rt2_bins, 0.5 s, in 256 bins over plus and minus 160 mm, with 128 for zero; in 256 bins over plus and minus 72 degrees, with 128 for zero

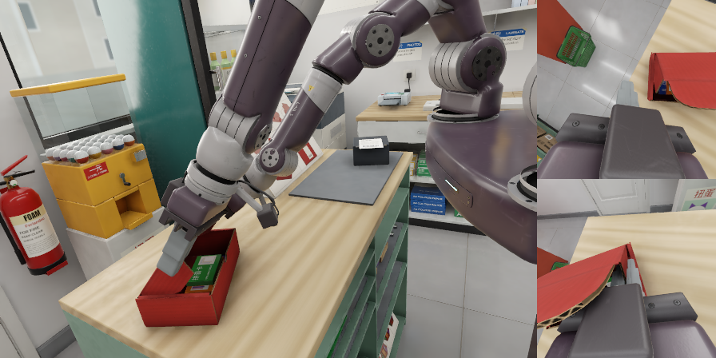R 613 -33 98, 81 5 -58, -2 -99 -10, 6. L 552 215 172, 56 19 -81, -1 -97 -24, 0. Base. Camera 304 557 432, 23 -90 -37, -97 -19 -14

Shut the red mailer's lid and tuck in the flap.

0 128 128 128 128 128 128 246 135 127 141 130 149 109 255 128 128 128
